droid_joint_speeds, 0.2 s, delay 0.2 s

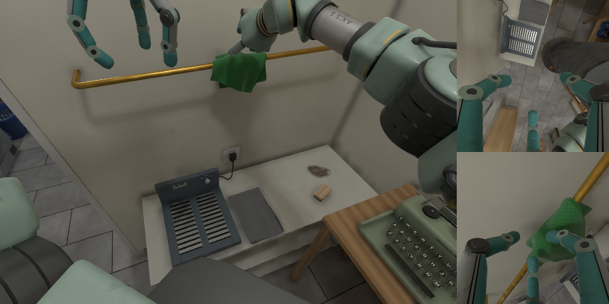R joints 103 -14 -86 43 -113 50 7, 694 267 1315, 61 60 -52, -37 -37 -85, 47, tips 0 -31 147, 28 16 147, -27 16 146. L joints 146 52 -102 103 -109 149 -95, 345 296 1405, 0 0 -100, 0 -100 0, 81, tips 0 54 147, 39 -23 147, -39 -23 147. Torso joints 486. Head 25 45. Camera 101 38 1524, 64 29 -71, 42 -91 0

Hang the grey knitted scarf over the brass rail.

[0.10, 0.66, -0.04, 0.92, -0.09, 0.13, 0.22, 0.67, 0.000, 0.000, 0.000, 0.000, 0.000, 0.000, 0.000, 0.000, 0.000, -0.48, 0.02, 0.24, 0.16, 0.04, -0.39, 0.51, 0.63, 0.000, -0.043, 0.000, 0.000, 0.002, 0.000, 0.000, 0.002, 0.000, 0.000, 0.00, 0.00]
